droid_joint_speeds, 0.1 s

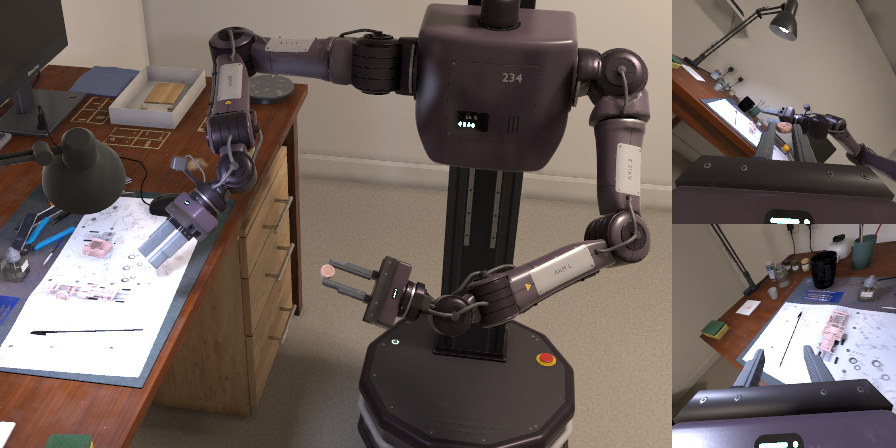R joints 104 102 -112 119 -39 -54 141, 484 -558 123, 62 -60 -51, -77 -60 -23, 55. L joints 43 7 -61 70 -20 39 -97, 507 -231 141, 1 -96 30, -72 20 67, 23. Torso joints 573. Camera 1766 17 1064, -83 -16 -54, -19 98 0

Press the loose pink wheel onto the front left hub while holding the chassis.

[0.07, -0.64, 0.03, -0.96, -1.31, 0.45, 1.37, 0.50, 0.19, 0.13, -0.39, -0.07, 0.15, 0.36, -0.67, 0.87, 0.000]
